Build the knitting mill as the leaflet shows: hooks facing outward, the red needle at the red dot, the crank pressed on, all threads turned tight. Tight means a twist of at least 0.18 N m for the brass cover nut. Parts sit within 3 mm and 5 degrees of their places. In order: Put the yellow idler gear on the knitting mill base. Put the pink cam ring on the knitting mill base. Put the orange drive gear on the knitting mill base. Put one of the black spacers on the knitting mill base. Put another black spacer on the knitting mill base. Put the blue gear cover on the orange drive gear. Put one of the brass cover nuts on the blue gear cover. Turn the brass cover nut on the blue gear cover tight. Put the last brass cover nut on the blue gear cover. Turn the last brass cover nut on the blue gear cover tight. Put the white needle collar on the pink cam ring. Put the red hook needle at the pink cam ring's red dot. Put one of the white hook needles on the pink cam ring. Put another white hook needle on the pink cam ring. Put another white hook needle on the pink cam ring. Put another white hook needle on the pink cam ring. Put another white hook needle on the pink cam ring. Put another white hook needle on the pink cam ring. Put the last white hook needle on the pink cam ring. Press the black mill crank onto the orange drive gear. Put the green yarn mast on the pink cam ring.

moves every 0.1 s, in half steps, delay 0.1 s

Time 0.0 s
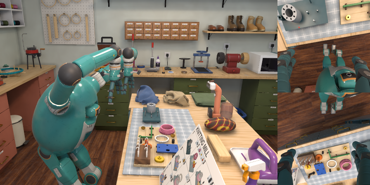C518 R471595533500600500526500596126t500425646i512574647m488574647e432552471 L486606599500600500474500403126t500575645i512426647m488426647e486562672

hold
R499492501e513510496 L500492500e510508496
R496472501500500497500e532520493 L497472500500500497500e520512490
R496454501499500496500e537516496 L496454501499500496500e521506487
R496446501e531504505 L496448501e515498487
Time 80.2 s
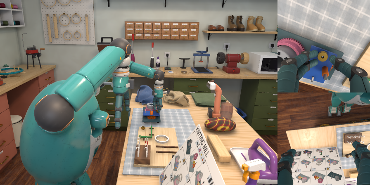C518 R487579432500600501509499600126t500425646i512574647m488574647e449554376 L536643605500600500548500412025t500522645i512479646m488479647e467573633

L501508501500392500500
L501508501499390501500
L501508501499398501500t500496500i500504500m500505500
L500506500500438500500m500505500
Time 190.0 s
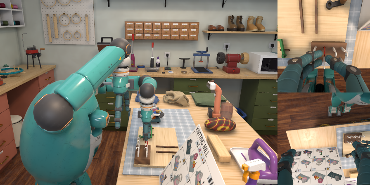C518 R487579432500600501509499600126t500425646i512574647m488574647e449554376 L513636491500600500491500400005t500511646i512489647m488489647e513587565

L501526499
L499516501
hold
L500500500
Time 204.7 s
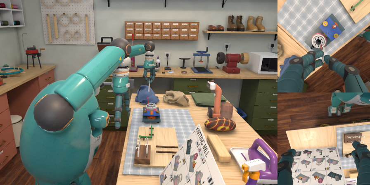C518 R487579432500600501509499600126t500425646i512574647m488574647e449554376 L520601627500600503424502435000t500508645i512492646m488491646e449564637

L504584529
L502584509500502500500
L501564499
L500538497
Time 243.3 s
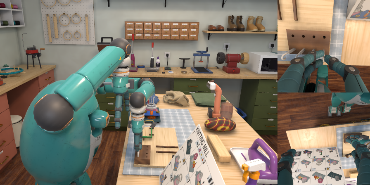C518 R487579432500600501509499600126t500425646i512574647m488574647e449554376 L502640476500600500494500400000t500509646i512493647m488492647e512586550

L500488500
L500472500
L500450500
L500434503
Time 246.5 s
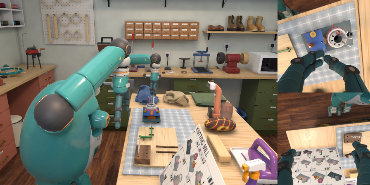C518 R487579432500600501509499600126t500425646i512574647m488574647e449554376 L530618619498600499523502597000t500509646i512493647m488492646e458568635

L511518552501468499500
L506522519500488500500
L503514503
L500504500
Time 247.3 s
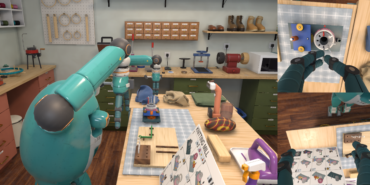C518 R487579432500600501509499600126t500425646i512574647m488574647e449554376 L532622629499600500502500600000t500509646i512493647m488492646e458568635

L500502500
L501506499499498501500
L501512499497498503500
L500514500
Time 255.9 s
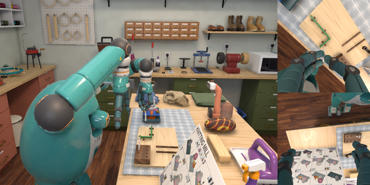C518 R487579432500600501509499600126t500425646i512574647m488574647e449554376 L513613538499600500574501433000t500509645i512493647m488492646e493568611

L521506605501450501500
L521506605500450500500
L523506603500450500500e428490554
L523504603500450500500e431492546
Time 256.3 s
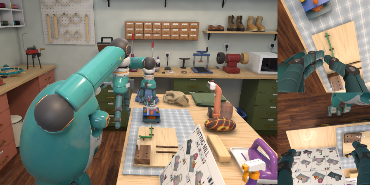C518 R487579432500600501509499600126t500425646i512574647m488574647e449554376 L518615562499600500594501466000t500509645i512493647m488492646e477568625

L523504603503450500500e440500538
L521508605501450501500e446500530
L521506605500450500500e448496525
L521506605500450500500e455496519
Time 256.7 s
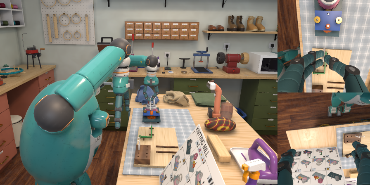C518 R487579432500600501509499600126t500425646i512574647m488574647e449554376 L522616585498600500600502505000t500509645i512493647m488492646e464567632

L523506603501450501500
L524508605501450501500
L523504603501452499500
L519508596501454499500
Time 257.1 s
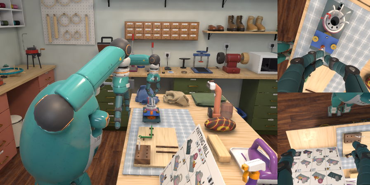C518 R487579432500600501509499600126t500425646i512574647m488574647e449554376 L527617609497600499591503542000t500509645i512493647m488492646e458567635

L518512583500460500500
L514518552500474500500
L507522520
L501516504503498500500
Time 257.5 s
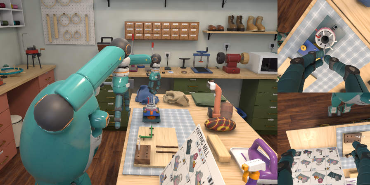C518 R487579432500600501509499600126t500425646i512574647m488574647e449554376 L530620624498600499578503563000t500509645i512493647m488492646e458568635

hold
hold
hold
L500506497499498501500
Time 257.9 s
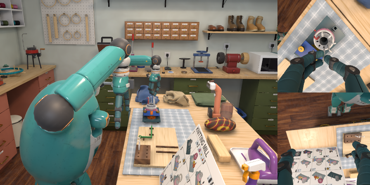C518 R487579432500600501509499600126t500425646i512574647m488574647e449554376 L530622624497600500577502563000t500509645i512493647m488492646e458568635

L500512497498496504500
L501514499
L501516501
L499524501
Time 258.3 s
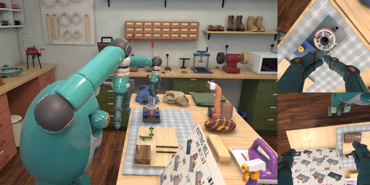C518 R487579432500600501509499600126t500425646i512574647m488574647e449554376 L530625624496600499576504565000t500509645i512493647m488492646e459569635

L499530501
L500524500
L501516499
hold
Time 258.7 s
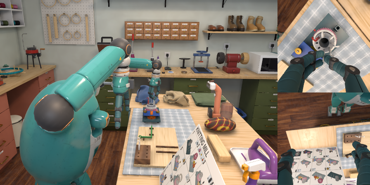C518 R487579432500600501509499600126t500425646i512574647m488574647e449554376 L530630624496600499576504565000t500509645i512493647m488492646e459570636

L500502500
hold
hold
hold
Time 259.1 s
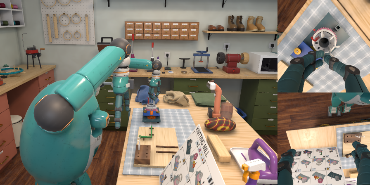C518 R487579432500600501509499600126t500425646i512574647m488574647e449554376 L530630624496600499576504565000t500509645i512493647m488492646e459570636

Lt500499500i500501500
Lt500499500i500501500m500501500
Lt500501500i500499500m500498500
Lt500502500i500498500
hold
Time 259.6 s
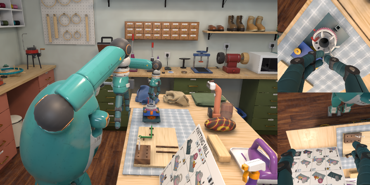C518 R487579432500600501509499600126t500425646i512574647m488574647e449554376 L530630624496600499576504565001t500510645i512492647m488491647e459570636

hold
L500494500i500498500
L500482500
L498468491500506500500
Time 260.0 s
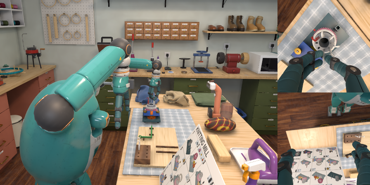C518 R487579432500600501509499600126t500425646i512574647m488574647e449554376 L530628624496600499576504565004t500511646i512490647m488490646e458570635

L492458470500516500500
L486464443500528500500t500502500i500499500m500498500
L482484417500542500500
L477500400500552500500t500501500
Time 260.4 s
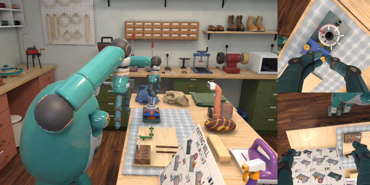C518 R487579432500600501509499600126t500425646i512574647m488574647e449554376 L527622612496600500588504547006t500512646i512489647m488489646e459569635

L479506395501554499500
Re501500501 L479508395500552500500e529498487
L476508395500552500500
L476508395499554499500
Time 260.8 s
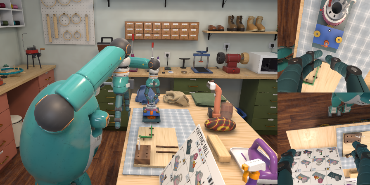C518 R487579432500600501509499600126t500425646i512574647m488574647e450554376 L523623588497600502600503508007t500512646i512489647m488489647e465569632

L477510397497554500500
L479506395497554500500
L477506397500552500500
L477508397500552500500e566506454
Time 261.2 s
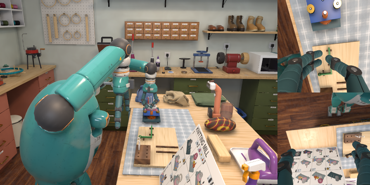C518 R487579432500600501509499600126t500425646i512574647m488574647e450554376 L518625565498600503594502467007t500512646i512489647m488489647e478571626

L479508395497552500500
L480506397497552500500
L479508398500554500500
L479508395500554500500
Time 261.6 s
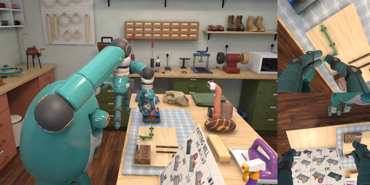C518 R487579432500600501509499600126t500425646i512574647m488574647e450554376 L513626542499600502573502432007t500512646i512489647m488489647e493573612

L479506395497552500500
L479506395497552500500e553506412
L479506395497554500500e549504405
L477508397499554501500e542506400
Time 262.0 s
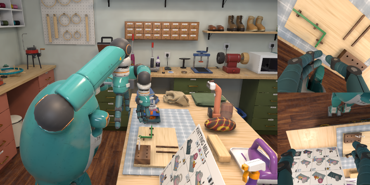C518 R487579432500600501509499600126t500425646i512574647m488574647e450554376 L508628518500600501540501408007t500512646i512489647m488489647e506575592

L477508397499552501500
L480506400497550500500
L481512407499546501500
L485516430500536500500
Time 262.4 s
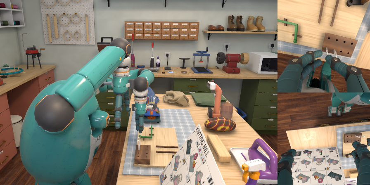C518 R487579432500600501509499600126t500425646i512574647m488574647e450554376 L504630496499600501503501400007t500512646i512489647m488489647e512577569

L494522463499520499500
L498520489
L499510499
hold
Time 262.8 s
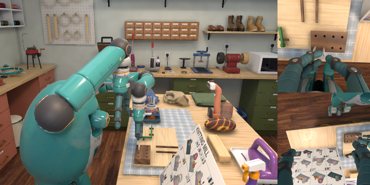C518 R487579432500600501509499600126t500425646i512574647m488574647e450554376 L503634491500600500494500400007t500512646i512489647m488489647e513579564

L500500500
hold
L501506501500502500500
L501518501500504500500
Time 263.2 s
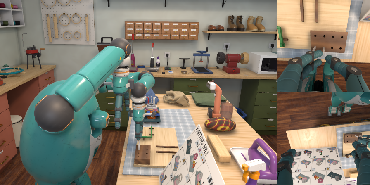C518 R487579432500600501509499600126t500425646i512574647m488574647e450554376 L503634491500600500493500400007t500512646i512489647m488489647e513580565

L500526500
L500528500
L500524500
hold
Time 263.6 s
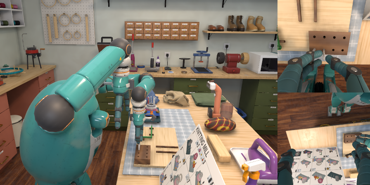C518 R487579432500600501509499600126t500425646i512574647m488574647e450554376 L503640491500600500492500400007t500512646i512489647m488489647e513583565

hold
Lt500497500i500504500m500503500
Lt500495500i500506500m500505500
Lt500495500
Lt500495500i500505499m500505500
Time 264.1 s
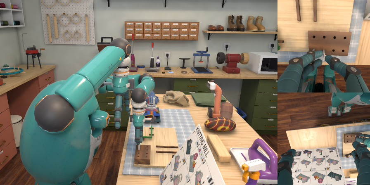C518 R487579432500600501509499600126t500425646i512574647m488574647e450554376 L503640491500600500492500400001t500510646i512492647m488491647e513583565

Lt500498499i500502499m500501499
Lm500501499
Li500502499
hold
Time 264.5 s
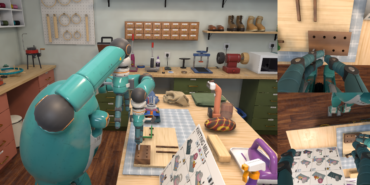C518 R487579432500600501509499600126t500425646i512574647m488574647e450554376 L503640491500600500492500400000t500509646i512493647m488492647e513583565

hold
L500486500
L500470500
L500450500
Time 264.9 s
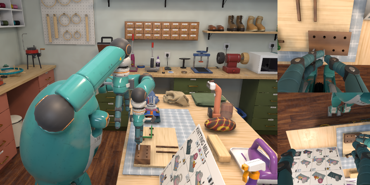C518 R487579432500600501509499600126t500425646i512574647m488574647e450554376 L503638491500600500492500400000t500509646i512493647m488492647e513581565

L499432501
L500414508500498500500
L503406521500492500500
L510424556500480500500
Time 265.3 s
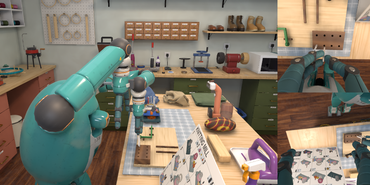C518 R487579432500600501509499600126t500425646i512574647m488574647e450554376 L503622492500600500494500400000t500509646i512493647m488492647e511572567

L516452587501468501500
L518472604501462501500
L519484609501460499500e467488604
L519492609501460499500e459492607
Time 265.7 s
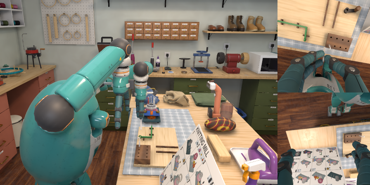C518 R487579432500600501509499600126t500425646i512574647m488574647e450554376 L506611512500600500518500402000t500509646i512493647m488492647e506568587

L517496609501460501500e452496602
L518500607501460501500
L519502609503460500500
L519504609503460500500
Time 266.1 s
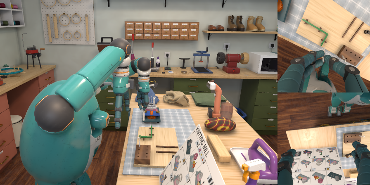C518 R487579432500600501509499600126t500425646i512574647m488574647e450554376 L511611536500600501547501412000t500509646i512493647m488492647e494568609

L519502609503460500500
L521502607501460501500
L521502607500460500500
L521504607501460499500
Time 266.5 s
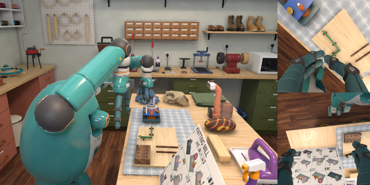C518 R487579432500600501509499600126t500425646i512574647m488574647e450554376 L515611560499600501572502431000t500509646i512493647m488492647e478568625

L520502606503460500500
L518502607501462501500
L519502609501462501500
L521504607503460500500
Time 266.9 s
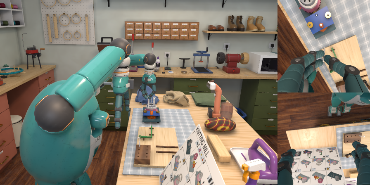C518 R487579432500600501509499600126t500425646i512574647m488574647e450554376 L519612585498600502589503455000t500509646i512493647m488492647e464568633

L521504607501460499500
L521502607500460500500
L521506605501460501500
L518524589503466500500
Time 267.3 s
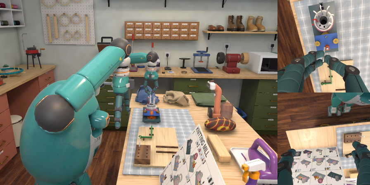C518 R487579432500600501509499600126t500425646i512574647m488574647e450554376 L523613609497600501599503485000t500509646i512493647m488492647e456567635

L513538569501474499500
L508538539501486499500
L502532511
L500518500500500500500
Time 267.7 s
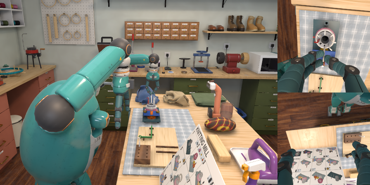C518 R487579432500600501509499600126t500425646i512574647m488574647e450554376 L525620622496600502600504501000t500509646i512493647m488492647e454568636

hold
hold
L500506497501500501500
L500512497
